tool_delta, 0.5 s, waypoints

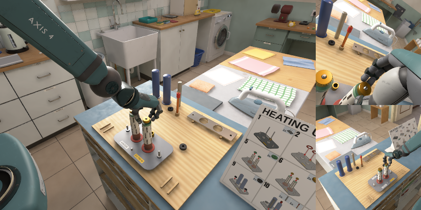R -48 408 467, -7 99 16, 91 0 42, 29, tips 14 23 124, 24 66 125, 7 69 125. Base. Camera 592, -1 60 80, 100 2 0

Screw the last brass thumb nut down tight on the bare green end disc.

R502500500496451428501t501500500i500503501m500500500 B500500500
